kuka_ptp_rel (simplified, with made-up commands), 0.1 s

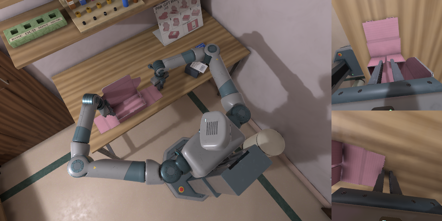R joints 93 26 -94 100 -87 87 -109, 593 -88 12, -1 -1 -100, 6 -100 1, 16. L joints 95 54 -88 98 -78 87 -49, 612 300 72, -1 -21 -98, 100 -5 1, 28. Torso joints 532. Base. Camera 41 302 1205, 30 -24 -92, -61 -79 1

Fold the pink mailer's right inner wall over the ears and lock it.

R: PTP_REL {A1 0.42, A2 0.54, A3 -0.21, A4 2.56, A5 -2.28, A6 -0.80, A7 3.26}
R: GRIP(17.8)
L: GRIP(29.8)
